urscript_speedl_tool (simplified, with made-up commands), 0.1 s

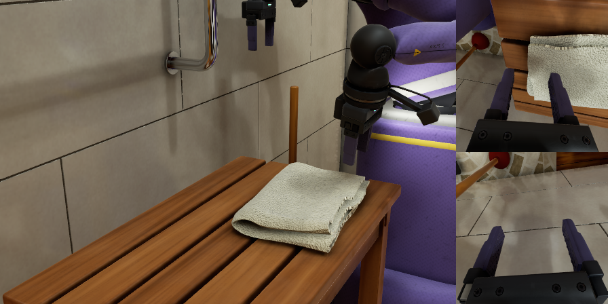R 71 164 1226, 0 100 0, -52 0 -85, 68. L 203 287 834, -2 97 24, -61 18 -77, 40. Camera 808, -1 32 95, 100 2 0

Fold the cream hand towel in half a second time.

right: speedl(in_tool([0.000, 0.000, 0.000, 0.00, 0.00, 0.00]), a=5)
right: rq_move(0)
left: speedl(in_tool([0.024, 0.102, -0.209, -0.29, 1.04, -0.14]), a=5)
left: rq_move(1)
